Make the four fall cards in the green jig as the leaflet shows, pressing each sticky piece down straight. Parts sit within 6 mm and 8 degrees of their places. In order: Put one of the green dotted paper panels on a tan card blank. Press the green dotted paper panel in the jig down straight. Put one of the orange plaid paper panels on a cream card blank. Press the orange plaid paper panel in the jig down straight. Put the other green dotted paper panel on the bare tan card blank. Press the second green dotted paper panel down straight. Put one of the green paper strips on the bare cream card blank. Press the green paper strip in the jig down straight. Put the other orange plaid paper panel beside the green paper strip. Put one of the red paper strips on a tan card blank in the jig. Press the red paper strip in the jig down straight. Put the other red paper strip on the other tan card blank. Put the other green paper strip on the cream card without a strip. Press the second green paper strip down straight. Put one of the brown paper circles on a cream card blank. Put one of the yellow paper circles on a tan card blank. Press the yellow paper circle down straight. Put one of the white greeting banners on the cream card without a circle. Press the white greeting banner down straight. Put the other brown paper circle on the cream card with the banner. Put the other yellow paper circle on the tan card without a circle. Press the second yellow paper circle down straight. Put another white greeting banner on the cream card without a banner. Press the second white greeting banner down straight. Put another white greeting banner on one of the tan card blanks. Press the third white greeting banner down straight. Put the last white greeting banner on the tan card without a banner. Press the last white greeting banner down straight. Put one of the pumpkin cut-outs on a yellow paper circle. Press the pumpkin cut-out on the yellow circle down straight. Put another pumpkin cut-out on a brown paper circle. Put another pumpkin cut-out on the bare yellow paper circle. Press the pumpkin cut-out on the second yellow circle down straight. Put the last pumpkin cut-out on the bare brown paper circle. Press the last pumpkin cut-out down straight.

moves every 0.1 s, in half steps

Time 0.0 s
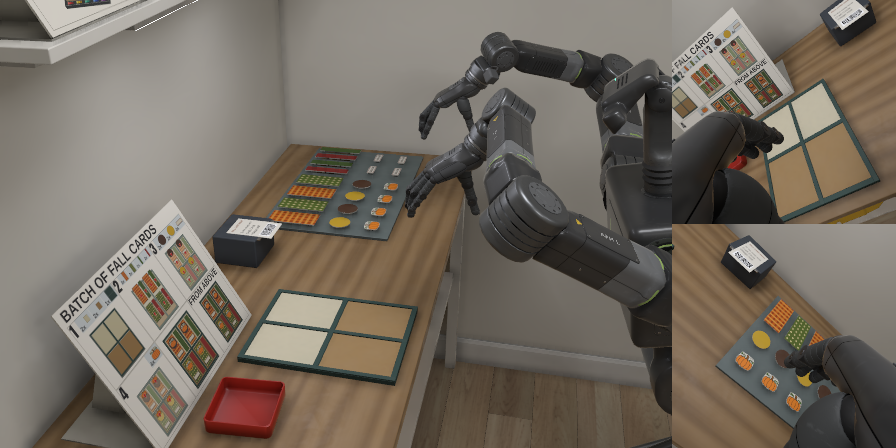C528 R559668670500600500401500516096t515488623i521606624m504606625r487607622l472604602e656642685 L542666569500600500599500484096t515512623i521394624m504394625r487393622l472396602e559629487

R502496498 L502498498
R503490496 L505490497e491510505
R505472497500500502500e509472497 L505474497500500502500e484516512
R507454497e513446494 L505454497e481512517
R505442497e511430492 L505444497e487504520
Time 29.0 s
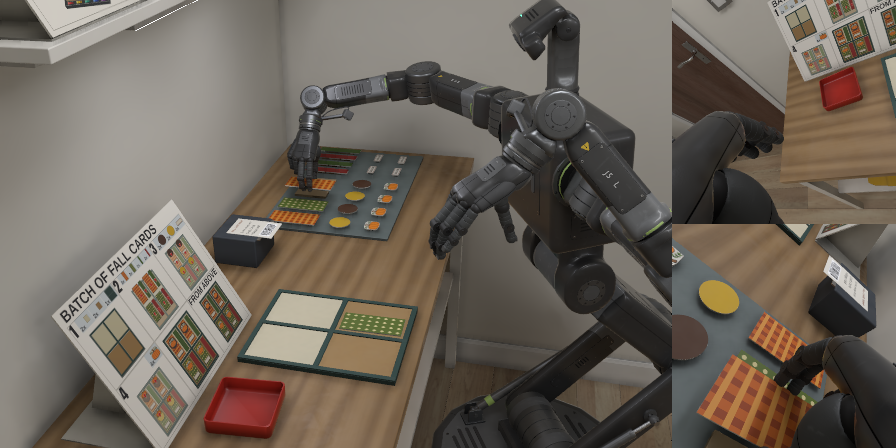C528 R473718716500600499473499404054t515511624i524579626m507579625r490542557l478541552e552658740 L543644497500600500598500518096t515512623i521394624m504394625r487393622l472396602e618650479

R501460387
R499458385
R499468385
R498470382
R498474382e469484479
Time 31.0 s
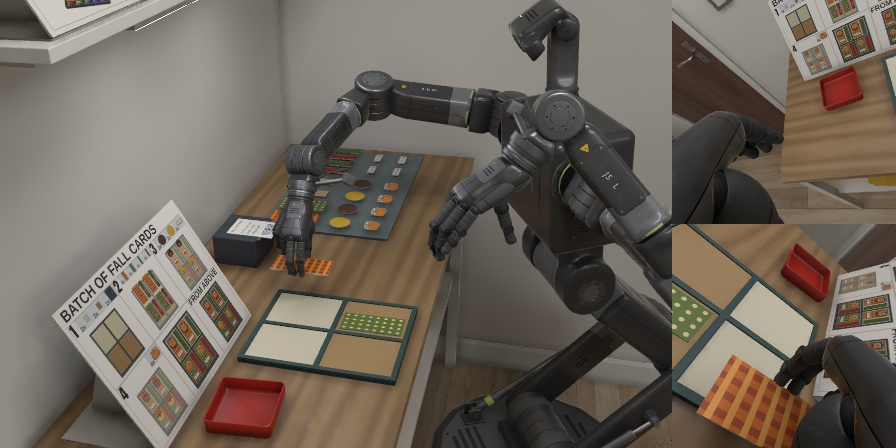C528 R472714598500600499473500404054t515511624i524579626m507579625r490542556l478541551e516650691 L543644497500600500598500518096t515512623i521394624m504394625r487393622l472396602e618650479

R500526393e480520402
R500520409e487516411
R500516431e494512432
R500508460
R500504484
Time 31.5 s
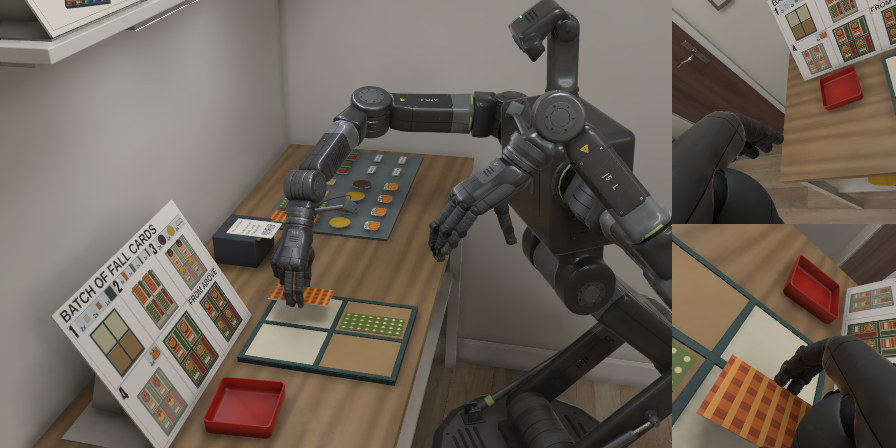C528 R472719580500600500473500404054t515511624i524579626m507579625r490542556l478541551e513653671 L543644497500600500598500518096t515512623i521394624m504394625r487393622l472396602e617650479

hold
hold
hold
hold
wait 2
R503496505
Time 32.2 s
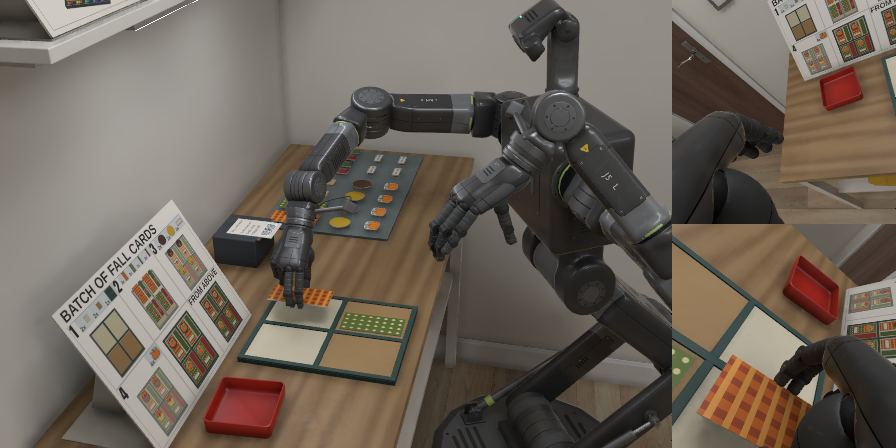C528 R472719580500600499472499404054t515511624i524579626m507579625r490542556l478541551e513653671 L543644497500600500598500518096t515512623i521394624m504394625r487393622l472396602e617650479

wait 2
R502498502
hold
R502502502
R502520502
R500538500500502500500
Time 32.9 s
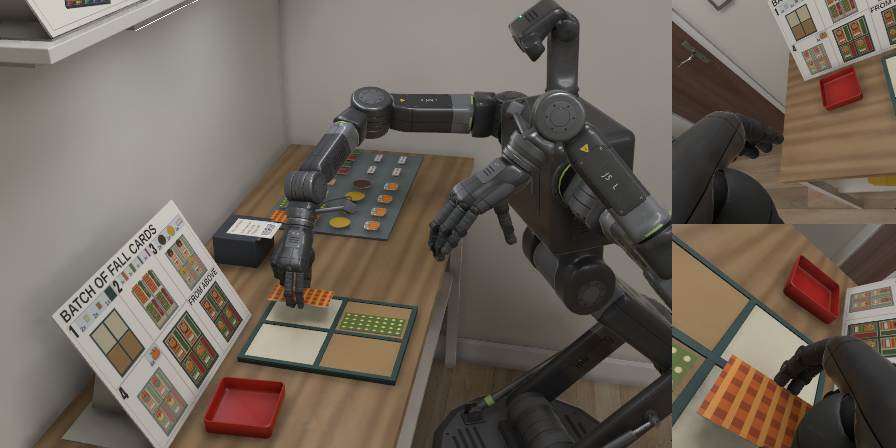C528 R472720580500600499472499404054t515511624i524579626m507579625r490542556l478541551e513654671 L543644497500600500598500518096t515512623i521394624m504394625r487393622l472396602e617650479

R500546500
R500540500t500510499i500495499m499496499r500501500
R502524502t500503500i500498500m500499500
Rt500499500i500501500m500501500r500499500
Rt500499500i500502500r500499500
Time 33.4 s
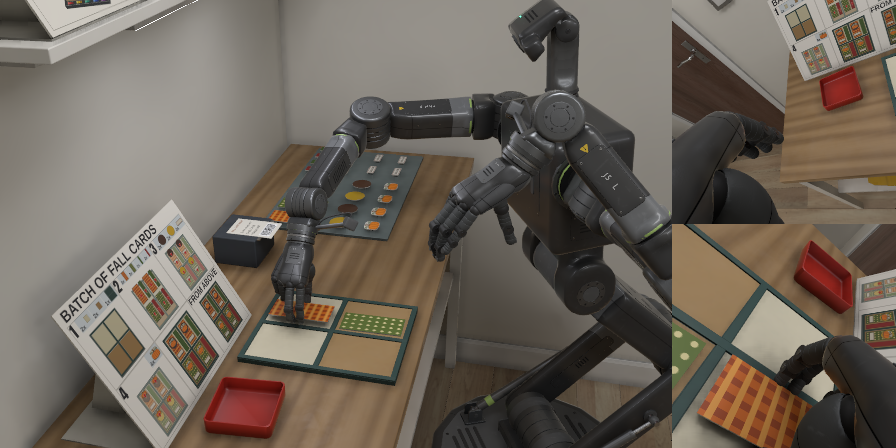C528 R472728580500600499472499404055t514510624i524580626m506580625r490543556l478541551e513659670 L543644497500600500598500518096t515512623i521394624m504394625r487393622l472396602e617650479

Rt500498500i500502500m500502500
Rt500498500i500503500m500503500
Rt500496500i500506500m500506500r500500501l500499501
Rt500498500r500498503l500499503
Rm500503500r500499506
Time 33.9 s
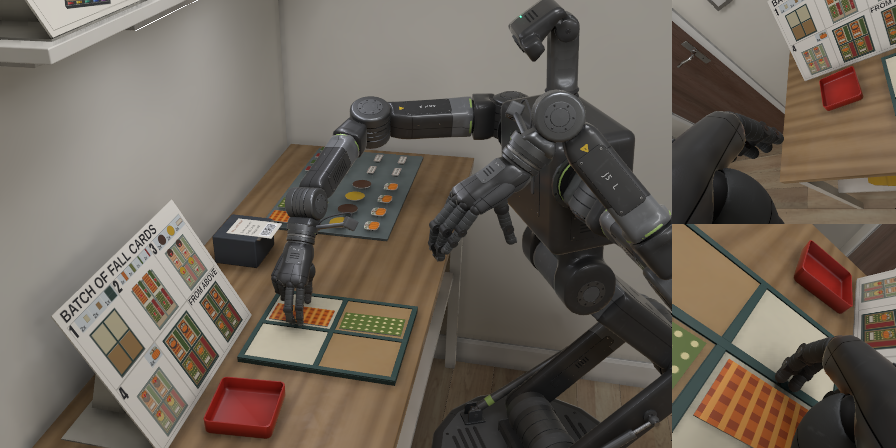C528 R472728580500600499472499404063t514506624i524585626m506585625r490542557l478541551e512659670 L543644497500600500598500518096t515512623i521394624m504394625r487393622l472396602e617650479

Rl501499506
Rr500500503l501500504
Rt501501500r500500502l501500502
Rr500500502l500500502
Rr500500502
Rr500500502
Rr500500502l500500501
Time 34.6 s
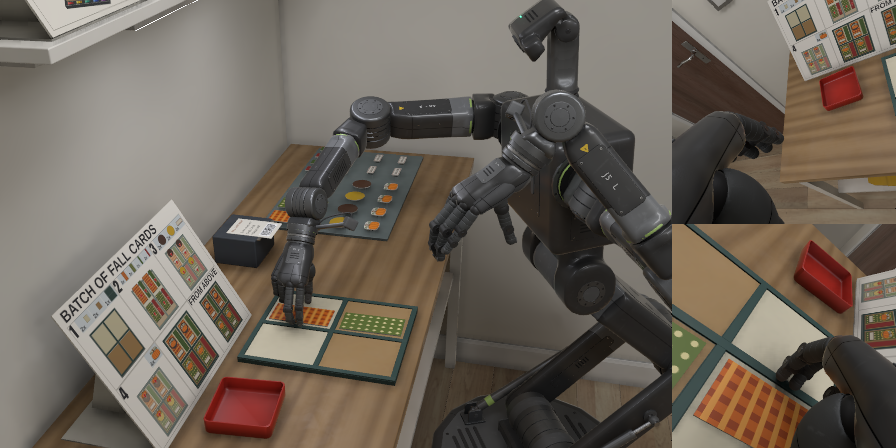C528 R472728580500600499472499404065t515507624i524587626m506587625r490540565l478540558e512659670 L543644497500600500598500518096t515512623i521394624m504394625r487393622l472396602e617650479

R503492509502502500500
R507484519504502499500
R511482536507500497500l501499501
R516490553510500498500e501472531
R517502551510500498500e502478527
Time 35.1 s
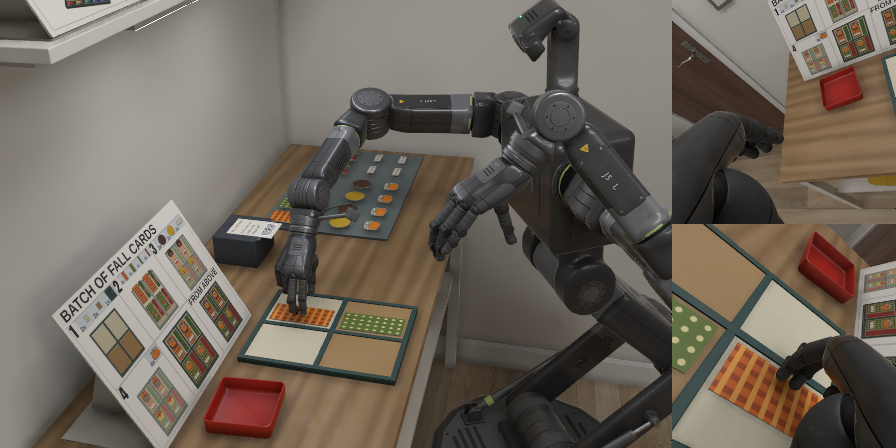C528 R474726588501600505471505404065t515507624i524587626m506587625r490540566l479539560e513655674 L543644497500600500598500518096t515512623i521394624m504394625r487393622l472396602e617650479

R512512530e500492510
R505516509
R502510500
hold
Ri499501500
Rm500502500
R502500502
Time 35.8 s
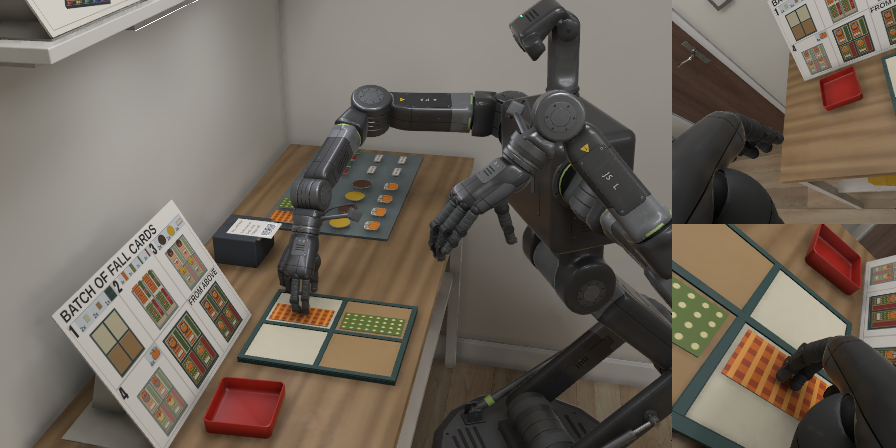C528 R475728590502600506471506404064t515507624i524586625m506586625r490540566l479539560e513654676 L543644497500600500598500518096t515512623i521394624m504394625r487393622l472396602e618650479

R501480506
R500460514i500501500
R498450540
R498456568m500499500
R496468596498500500500e518482584
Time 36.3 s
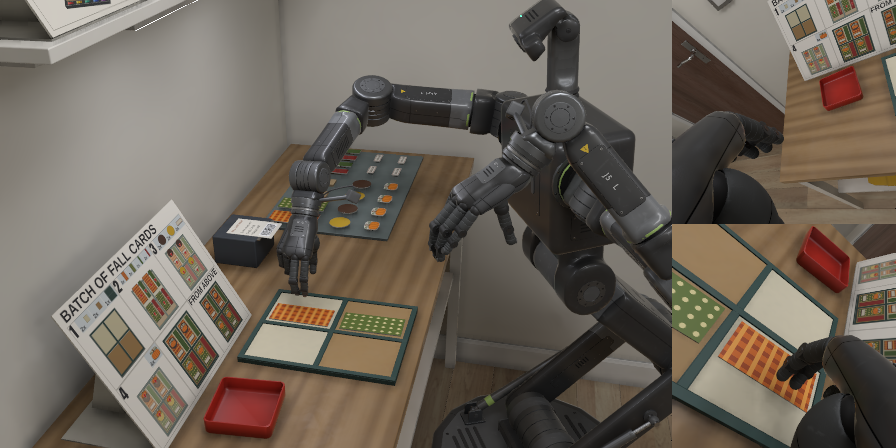C528 R474720599502600506471507405065t515507624i524587625m506587625r490540566l479539560e514651684 L543644497500600500598500518096t515512623i521394624m504394625r487393622l472396602e618650479

R495474611e524488593
R496478619498498500500e530496596
R496480619e536502594
R497486617498500500500e539508589
R495490616498500500500e544508584
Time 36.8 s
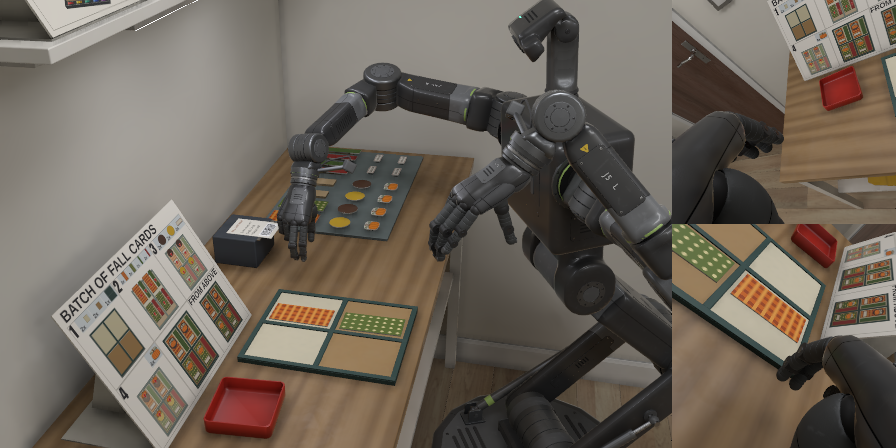C528 R473716627501600504471504404065t515507624i524587625m506587625r490540566l479539560e522650707 L543644497500600500598500518096t515512623i521394624m504394625r487393622l472396602e617650479

R494494618498500500500e547510578
R496496619e546512570
R496498621498500500500e549516566
R494498618e550514560
R494498620498500502500e549512554
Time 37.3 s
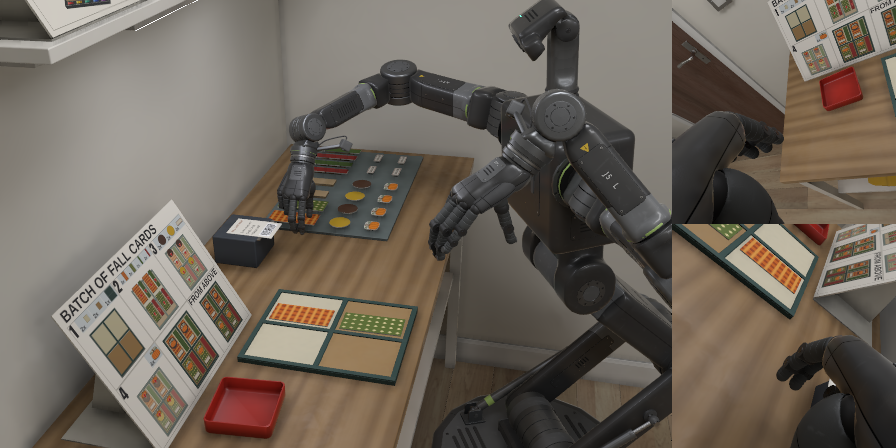C528 R471715656501600502471502404065t515507624i524587625m506587625r490540566l479539560e534653725 L543644497500600500598500518096t515512623i521394624m504394625r487393622l472396602e618650479

R497502617e547514548
R494498618e544512541
R497500617498498500500e536508532
R497500617
R494502618
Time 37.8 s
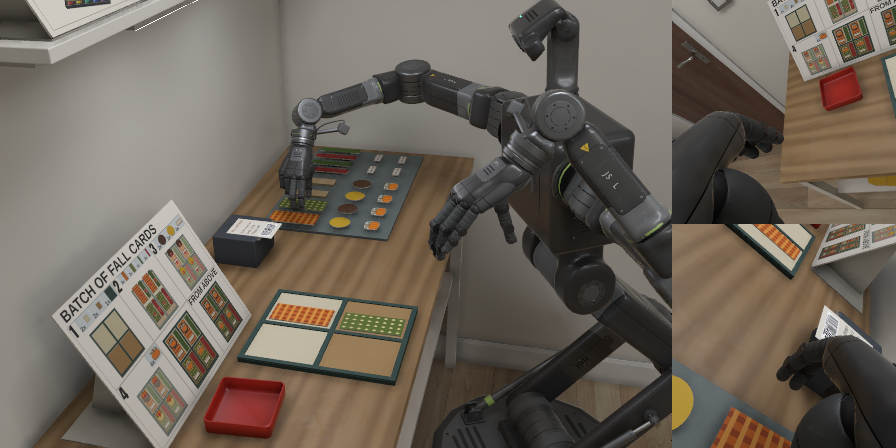C528 R470715685500600501472500404065t515507624i524587625m506587625r490540566l479539560e544655735 L543643497500600500598500518096t515512623i521394624m504394625r487393622l472396602e617650479

R494502618498500500500
R495502615
R498502597
R497502574500500500500
R498500540
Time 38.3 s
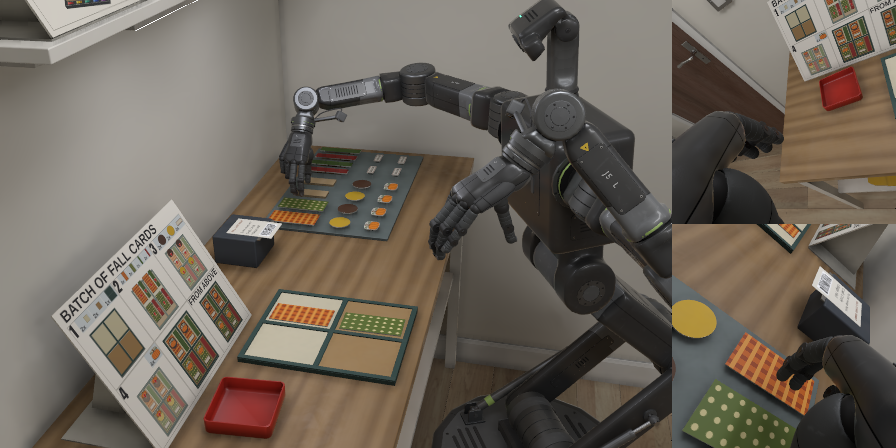C528 R469716709500600499472499404065t515507624i524587625m506587625r490540566l479539560e548658737 L543643497500600500598500518096t515512623i521394624m504394625r487393622l472396602e617650479

hold
R500498500
hold
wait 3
R501498496
hold
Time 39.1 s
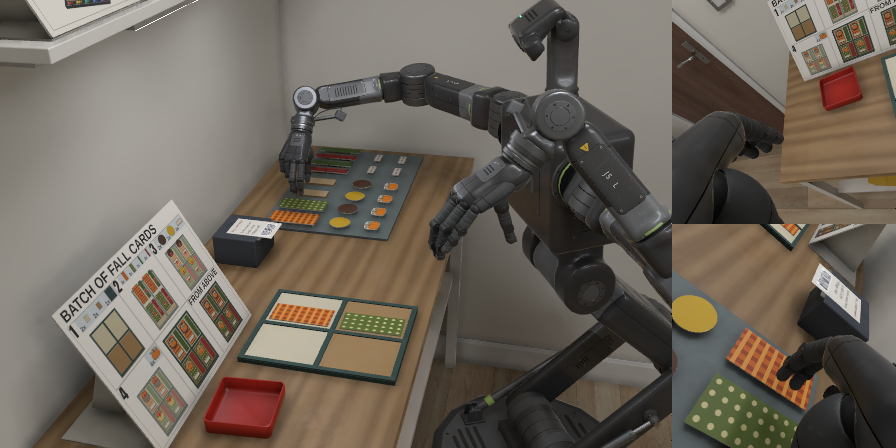C528 R468716710500600499472499404065t515507624i524587625m506587625r490540566l479539560e547658737 L543643497500600500598500518096t515512623i521394624m504394625r487393622l472396602e617650479

R500498498
hold
hold
R500518500e496500497
R500538500e495504495
R500554500500498500500
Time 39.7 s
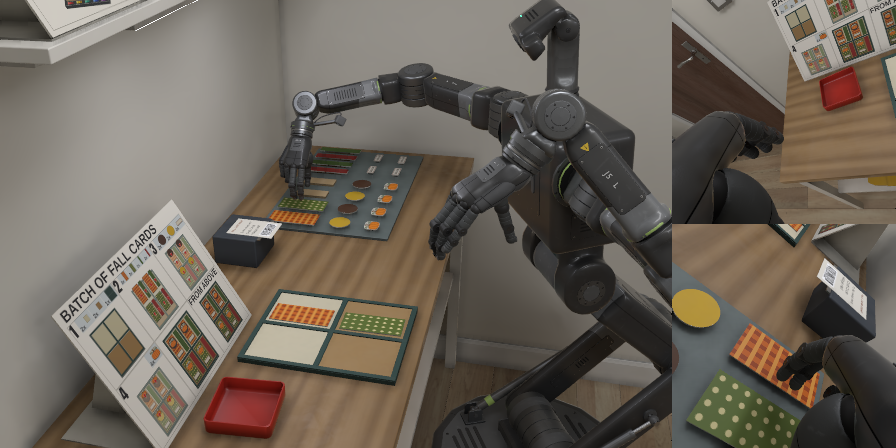C528 R468721709500600499473499404065t515507624i524587625m506587625r490540566l479539560e547659737 L543643497500600500598500518096t515512623i521394624m504394625r487393622l472396602e618650479

R500556502
R502548500
R502536500
hold
R500504500
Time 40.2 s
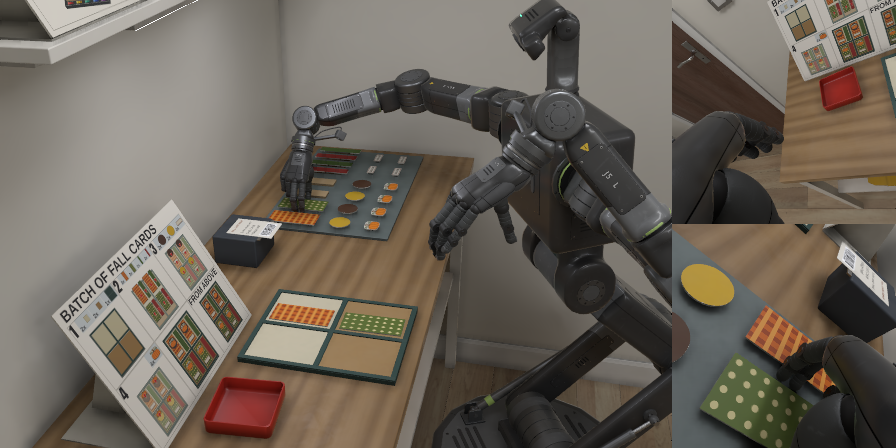C528 R468730710500600499473499404065t515507624i524587625m506587625r490540566l479539560e545662735 L543643497500600500598500518096t515512623i521394624m504394625r487393622l472396602e618650479

R500500500
Rt500504500i500497500m500497500
Rt500509500i500492500m500492500
Rt500513500i500488500m500488500
Rt500513500i500488500m500488500
Rt500502500i500501500m500501500
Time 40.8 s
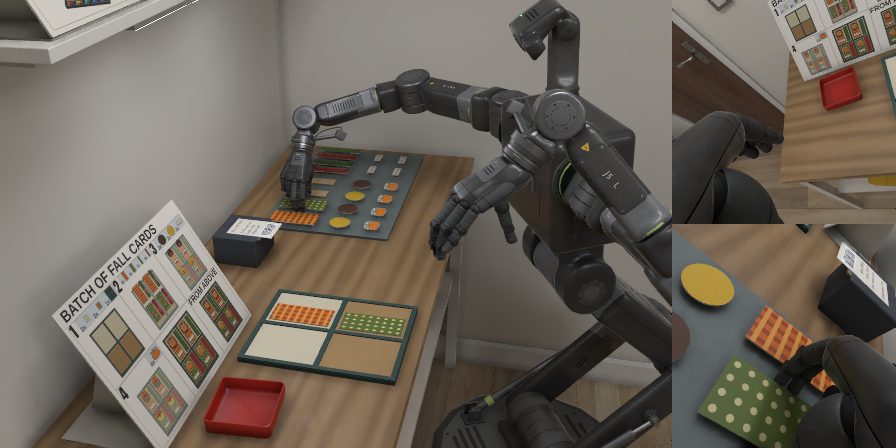C528 R468730710500600499473499404054t515510624i524579626m506580625r490540566l479539560e545662735 L543643497500600500598500518096t515512623i521394624m504394625r487393622l472396602e618650479

Rt500506500i500500499m500500499r500500499l500501499
Rt500511499i499498499m500498499r500500497l500500497
Rt500513499i499494499m500495499l501500497
Rr500500497l501500497
Rt501513499i500494500m500494499r500500497l501501497
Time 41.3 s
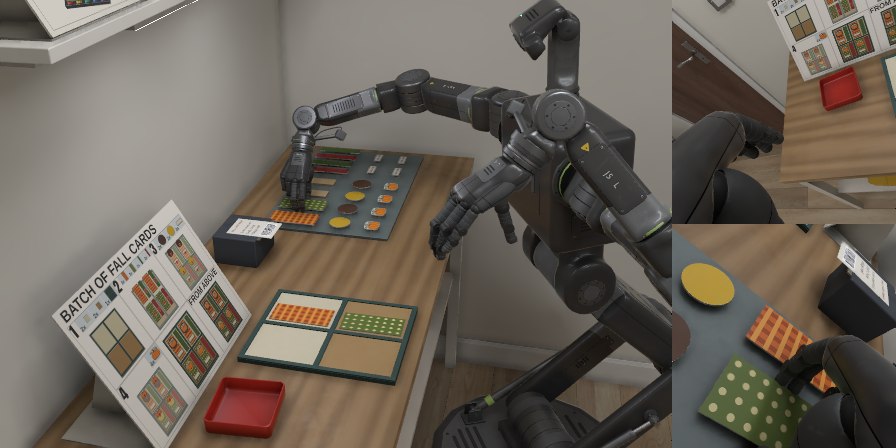C528 R468730710500600500473500404054t515511624i523580625m506580625r490540563l479539557e545662735 L543643497500600500598500518096t515512623i521394624m504394625r487393622l472396602e618650479

Ri500494500
Rr500500497l500500498
Rr500501497l500500498
hold
R500490498
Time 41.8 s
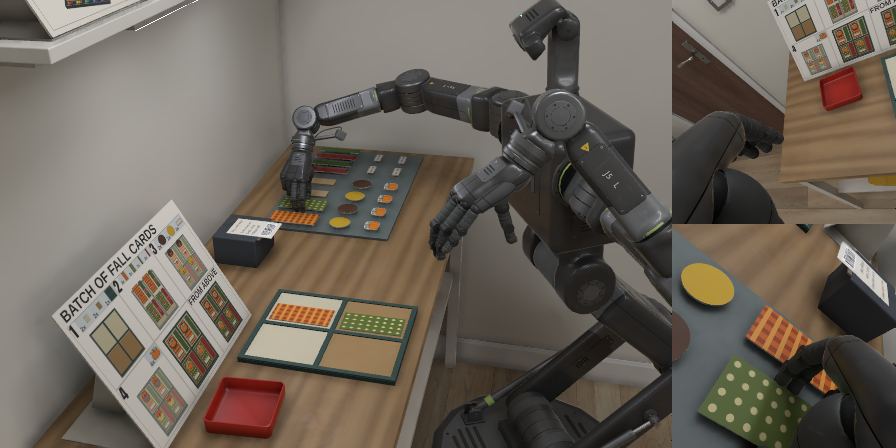C528 R468730710500600500473500404054t515511624i524579625m507580625r490541559l479540553e545662735 L543643497500600500598500518096t515512623i521394624m504394625r487393622l472396602e618650479

R501472496r500501498l500501498
R504458486
R513456470
R523464445r499501499l500501499
R530472422
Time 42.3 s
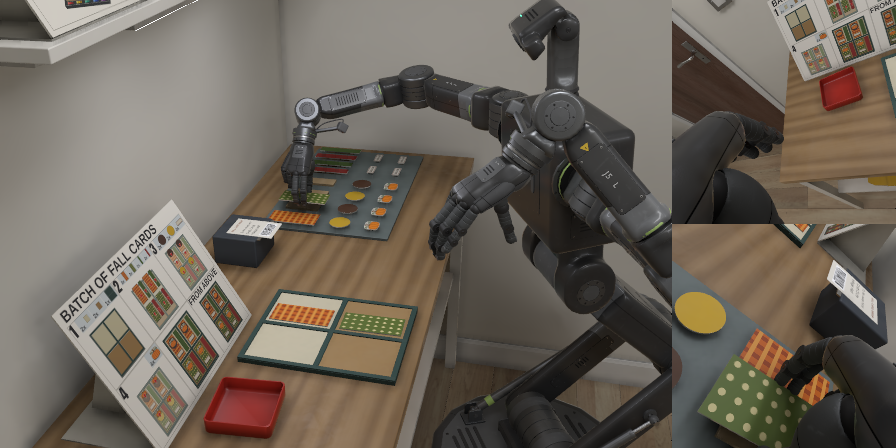C528 R470723706500600499473499404054t515511624i524580625m507580625r490542557l478541551e548660737 L543643497500600500598500518096t515512623i521394624m504394625r487393622l472396602e618650479

R535478402e515484510
R538480393e507482505
R539482389
R537482388
R535484388
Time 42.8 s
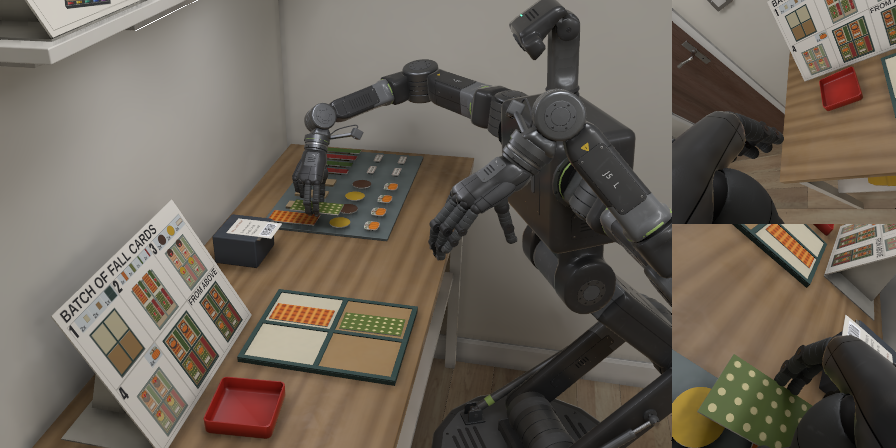C528 R478718681500600500473500404054t515511624i524580625m507580625r490542556l478542551e549656738 L543643497500600500598500518096t515512623i521394624m504394625r487393622l472396602e618650479

R533486386
R531490385e465482475
R529490385
R528492385
R528496385
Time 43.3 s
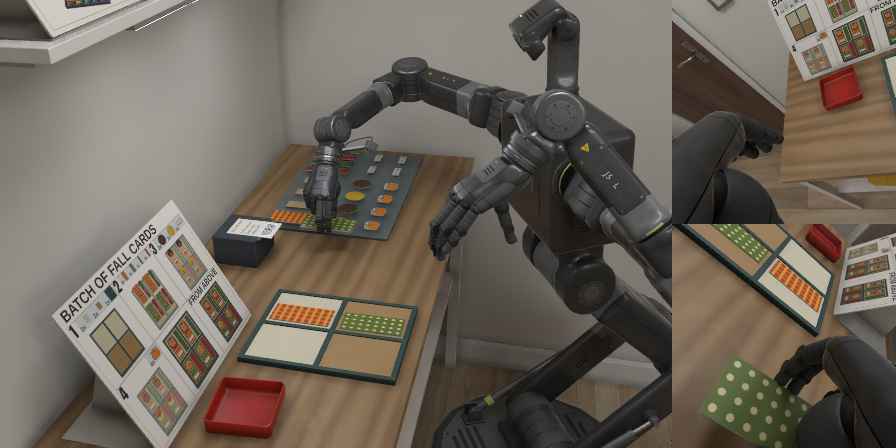C528 R486715652500600500473500404054t515511624i524580625m507580625r490542556l478542551e540653731 L543644497500600500598500518096t515512623i521394624m504394625r487393622l472396602e618650479

R525498386e444482443
R524498384
R522498384
R522498384
R522498384e447478411
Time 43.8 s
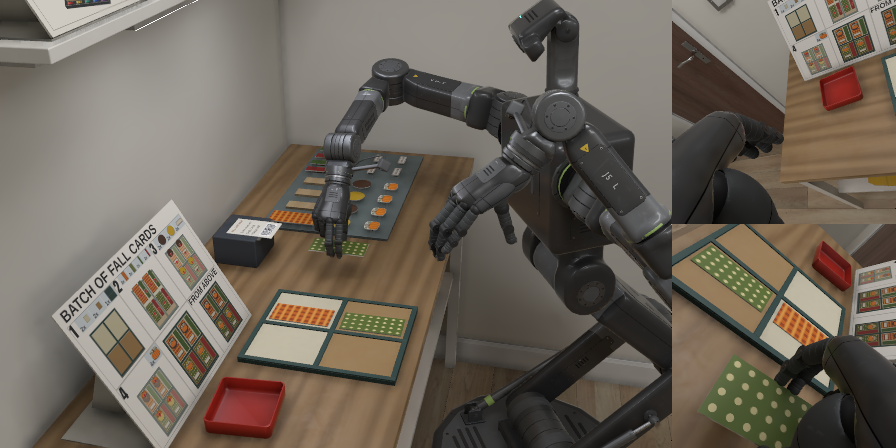C528 R493715621500600500473500404054t515511624i524580625m507580625r490542556l478542551e526649715 L543644497500600500598500518096t515512623i521394624m504394625r487393622l472396602e617650479

R519498386
R517500385
R517502385
R515502385e468494392
R513500385e476492391
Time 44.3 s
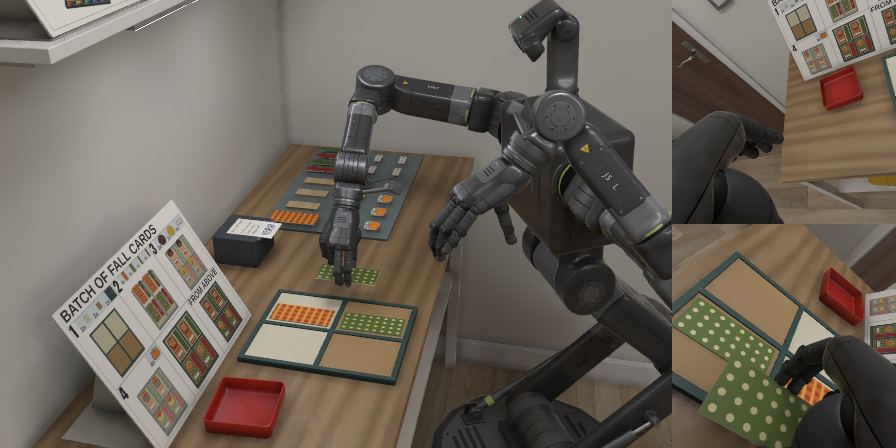C528 R497716594500600500473500404054t515511624i524580625m507580625r490542556l478542551e516647690 L543644497500600500598500518096t515512623i521394624m504394625r487393622l472396602e617650479

R512502382
R511502384
R511504384
R509504384e505514387
R507504386e512518382
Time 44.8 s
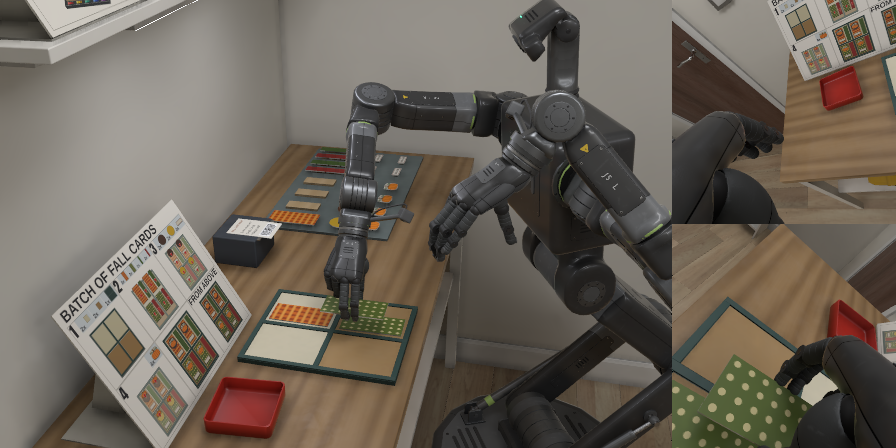C528 R500717562500600500473500404054t515511624i524580625m507580625r490542556l478542551e513649661 L543644497500600500598500518096t515512623i521394624m504394625r487393622l472396602e617650479

R505504389e518532392
R504504408e518552410
R502502432e518550436
R502502462e512536461
R500498486e507516481
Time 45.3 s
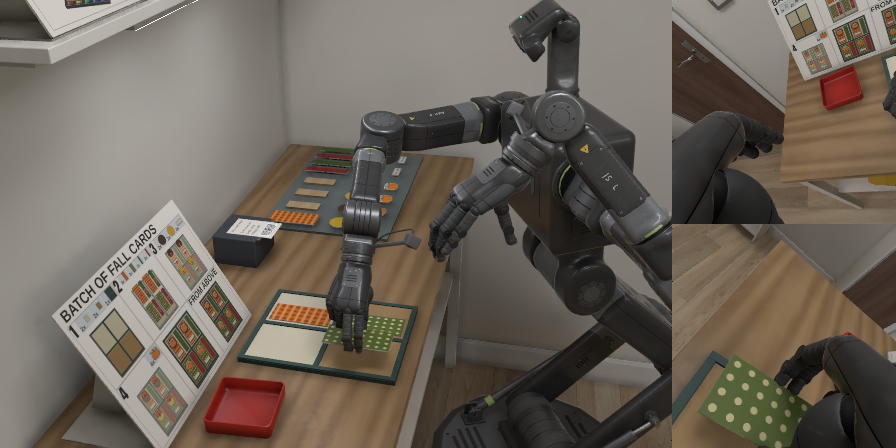C528 R500719541500600500473500404054t515511624i524580625m507580625r490542556l478542551e517658642 L543644497500600500598500518096t515512623i521394624m504394625r487393622l472396602e617650479

hold
hold
hold
hold
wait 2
R501496504
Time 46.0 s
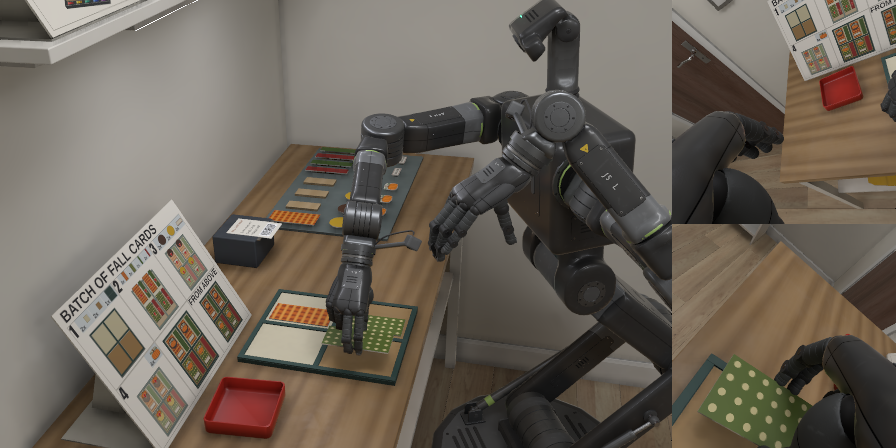C528 R500719541500600499473499404054t515511624i524580625m507580625r490542556l478542551e518659642 L543644497500600500598500518096t515512623i521394624m504394625r487393622l472396602e617650479

hold
hold
hold
R502520502500502500500e503522496
R502540502e503544496
R502550502500502500500t502513499r500501499e505558497
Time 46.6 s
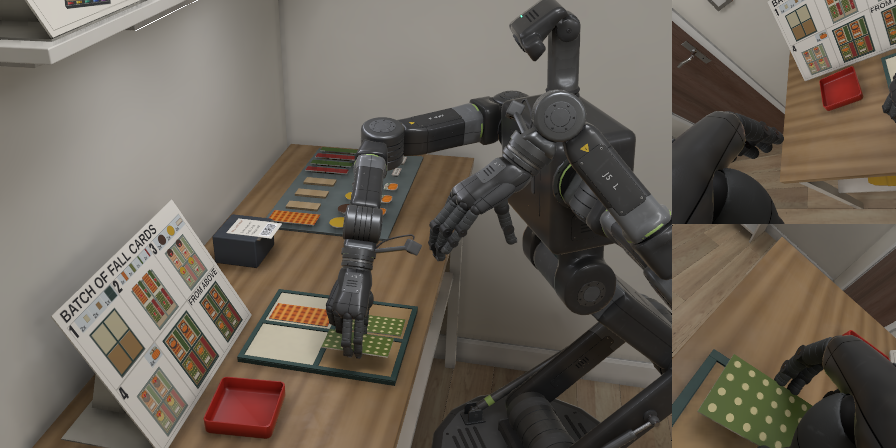C528 R500721541500600500472500404054t515511624i524580625m507580625r490542556l478542551e518663642 L543644497500600500598500518096t515512623i521394624m504394625r487393622l472396602e617650479

R500540500t502510500i500496500m499496500e507552497
R502522500t500503500i500498500m500499500r500501500e507532497
Rt499499500i500501500m500501500r500499500
Rt499498500i500501500
Rt499498500i500502500m500502500
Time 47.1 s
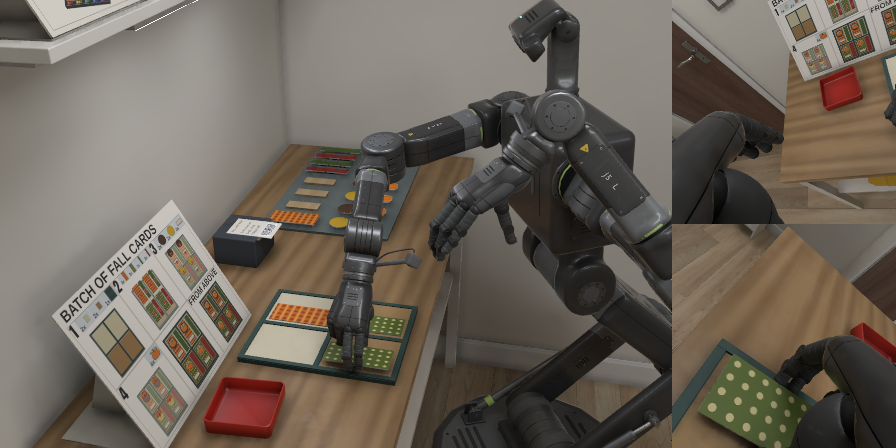C528 R501728541500600499472499404057t516509625i524581626m506581625r490542556l478542551e518670642 L543644497500600500598500518096t515512623i521394624m504394625r487393622l472396602e617650479

Rt500498500i500502500m500502500
Rt500496500i500505500m500505500r500500502l500499501
Rt500498500i500505500r500500504l500499503
Rr500497504
Rr500499506l501499506
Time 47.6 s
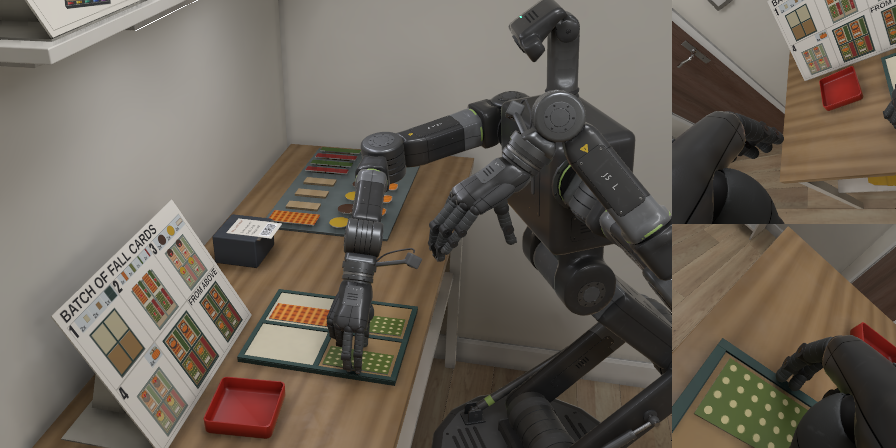C528 R500728541500600499472499404065t515506625i524586626m507586625r490541559l478541553e518670642 L543644497500600500598500518096t515512623i521394624m504394625r487393622l472396602e617650479

Rr500500504l501500504
Rr500500504l500500503
Rr500500502l500500502
Rr500500502
Rr500500502
hold
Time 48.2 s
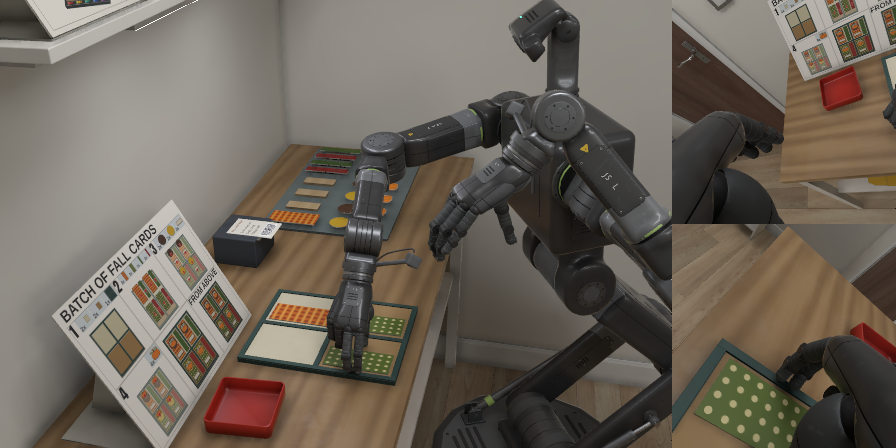C528 R500728541500600499472499404065t515506625i524587626m507586625r490540565l478540558e518670642 L543644497500600500598500518096t515512623i521394624m504394625r487393622l472396602e617650479

R503494509l501499501
R505486519504500499500e498506512
R509484536509502497500e494508523
R516490553511500496500
R517502551510500498500
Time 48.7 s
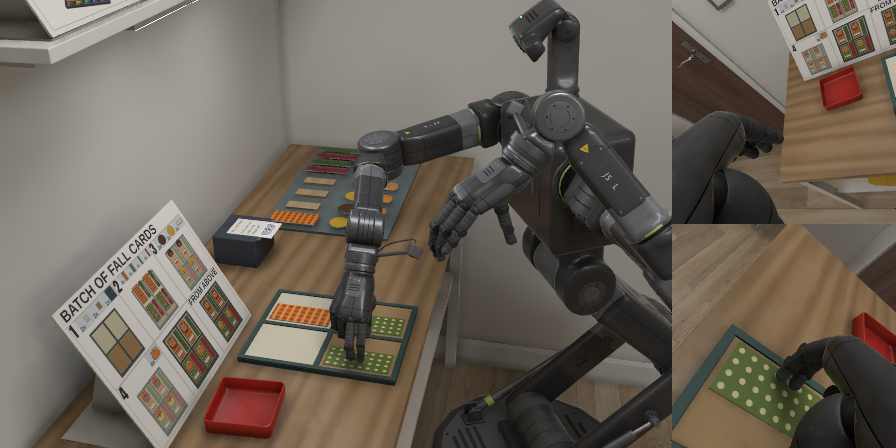C528 R502726548502600505472505404065t515506625i524587626m507586625r490540566l479539559e517671646 L543644497500600500598500518096t515512623i521394624m504394625r487393622l472396602e617650479

R509512532
R504516511
hold
Rm500501500
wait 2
R499480506502502500500t500505500i500495500m500495501
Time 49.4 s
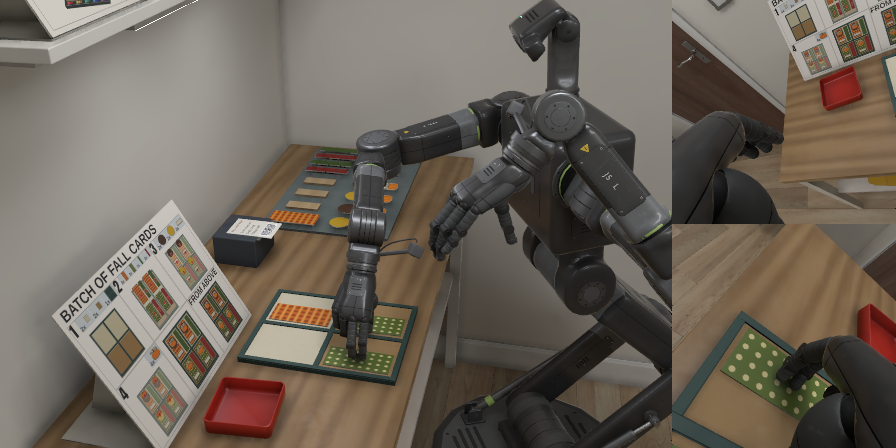C528 R503728551502600506472506404065t515506625i524586626m506586625r490540566l479539559e516671649 L543644497500600500598500518096t515512623i521394624m504394625r487393622l472396602e617650479

R494458515502504500500t500511500i500489500m500489500
R478448539500514500500t500511500i500489500m500488500
R464458567500524500500t500511500m500495500e485470558
R452468592500532500500t500503500i500495500m500495500e484472577
R444472603500536500500t500503500e489476585
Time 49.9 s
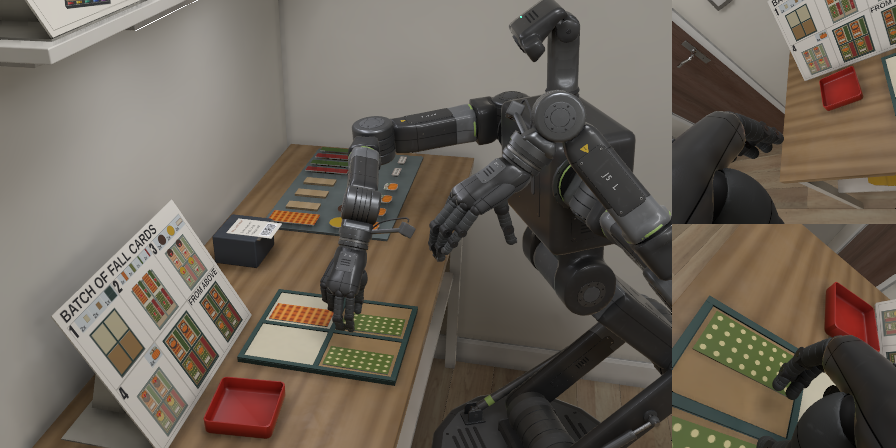C528 R496719562502600506458506409041t515519625i524575626m506575625r490540566l479539559e513665660 L543644497500600500598500518096t515512623i521394624m504394625r487393622l472396602e617650479

R441476606500538500500t500500499m500498500e495484586
R439476608500538500500t500506499i500496499m500497499r500500498l500500499e499484585
R441478608500538500500t500501500i500499500m500499500r500500499l500500501e504484583
R443478609500538500500t500504500i500497500m500497500l500500499e508484580
R445478609500538500500t499499500i500501500m500501500r500500501l500500501e512486579
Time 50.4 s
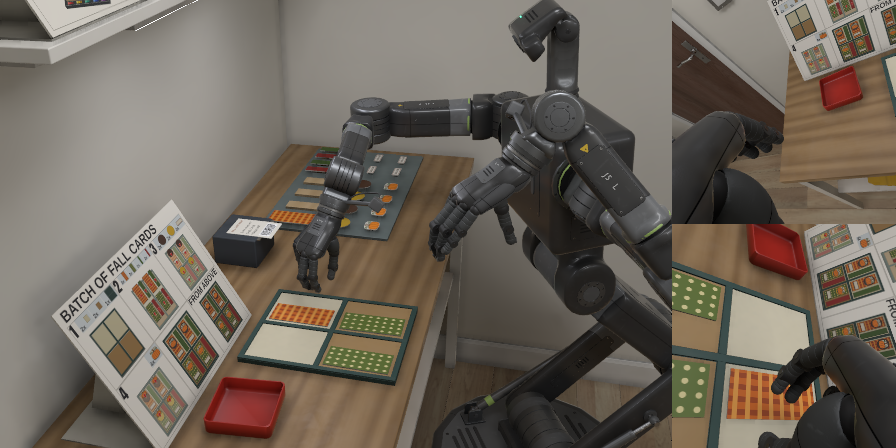C528 R482714588504600504431506428034t515522624i524571625m506571625r490540565l479539559e513661682 L543644497500600500598500518096t515512623i521394624m504394625r487393622l472396602e617650479

R447478609500538500500i500501500m500501500e515488573
R451482612500540502500e518488571
R454482614500540502500e520488568
R460486617500542500500e524492568
R464484618500542500500e528492569
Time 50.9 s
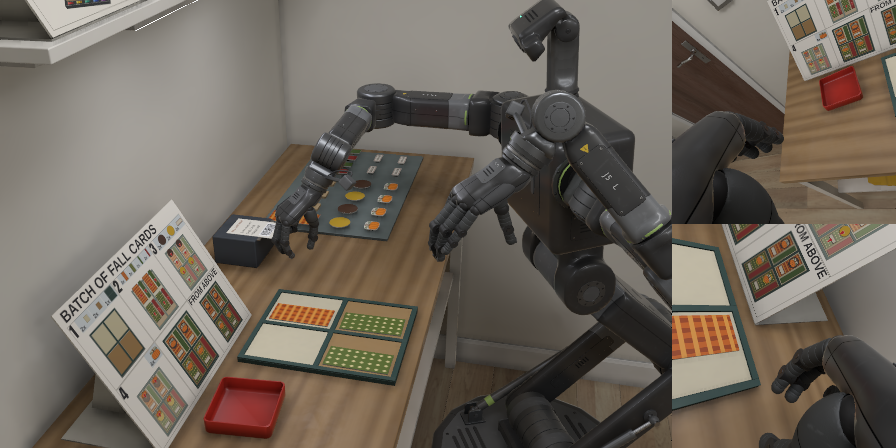C528 R469710616505600502411505455035t515522624i524572625m506572625r490540566l479539560e518659700 L543644497500600500598500518096t515512623i521394624m504394625r487393622l472396602e617650479

R470488619500542502500e531492565
R474490619500542502500
R480492618502542500500
R484494621500542500500
R490496620500540500500
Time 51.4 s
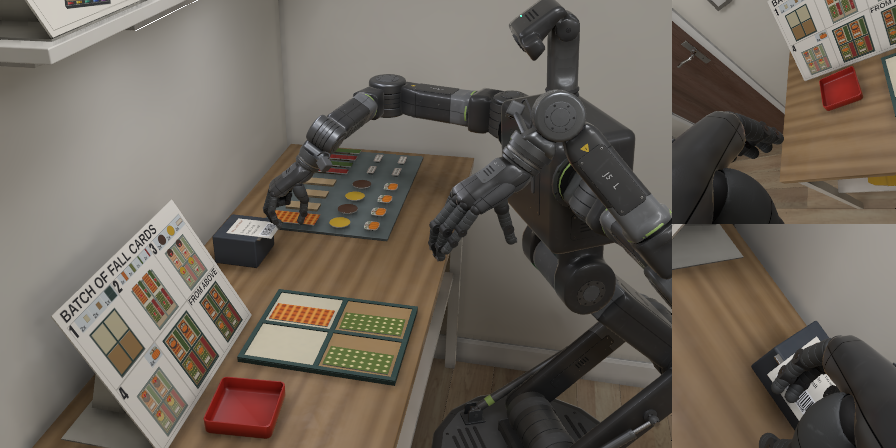C528 R463708644504600500401504490035t515522624i524572625m506572625r490540566l479539560e526658716 L543644497500600500598500518096t515512623i521394624m504394625r487393622l472396602e618650479

R494496620500542502500e540494555
R496496619502542502500
R496498621502542500500
R498498619500542500500
R498500619500542500500
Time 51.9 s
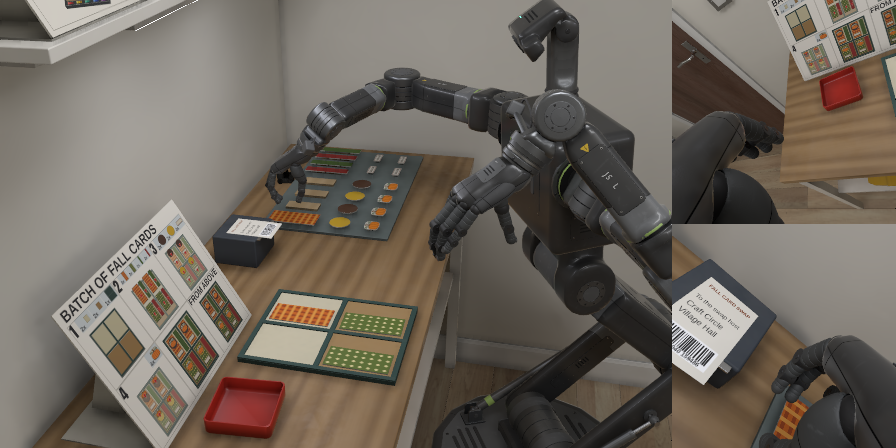C528 R461707674503600499403503526035t515522624i524572625m506572625r490540566l479539560e537658728 L543644497500600500598500518096t515512623i521394624m504394625r487393622l472396602e617650479

R498500619502542500500e537496534
R496498619502542500500e532494527
R498498617502542502500e534496527
R500498617502542502500
R506502618502542500500
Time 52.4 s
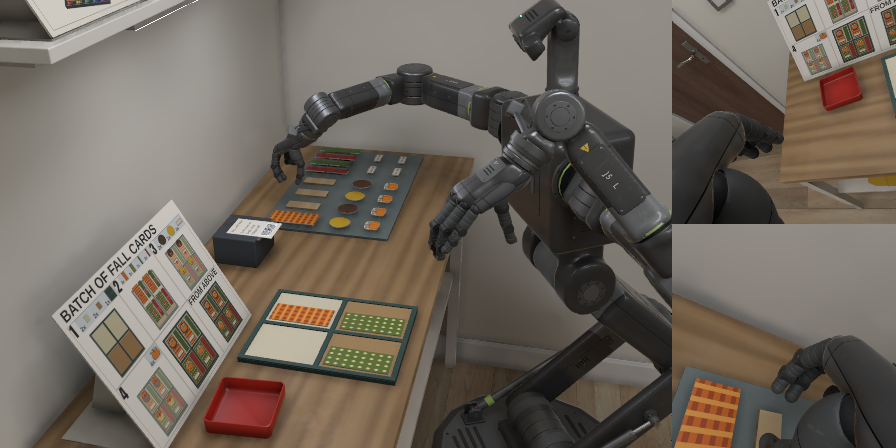C528 R461708700502600499417502555035t515522624i524572625m506572625r490540566l479539560e545657736 L543644497500600500598500518096t515512623i521394624m504394625r487393622l472396602e618650479

R508500619502542500500
R515504618502542500500
R521504618502542500500
R524504619500542500500
R530504620502542502500
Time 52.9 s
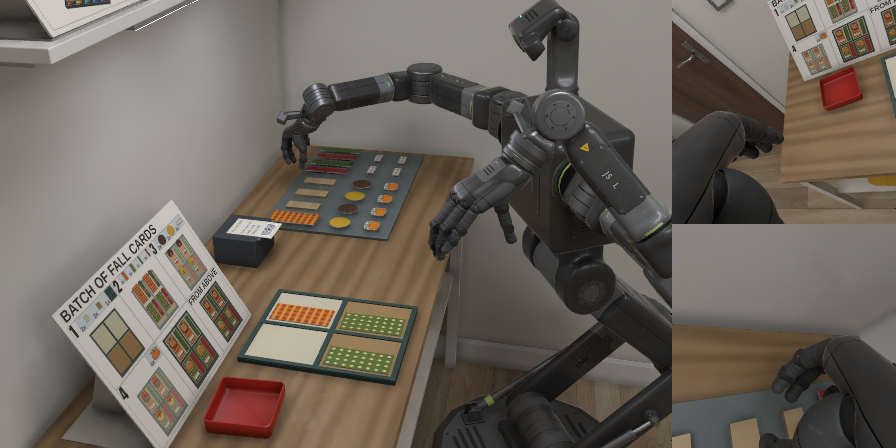C528 R464709730501600499442501581035t515522624i524572625m506572625r490540566l479539560e552658740 L543643497500600500598500518096t515512623i521394624m504394625r487393622l472396602e618650479

R535506617502540500500e530496517
R539508615502540500500e526496514
R543508614502540500500e528496514
R548510610502540500500
R552512611502538500500
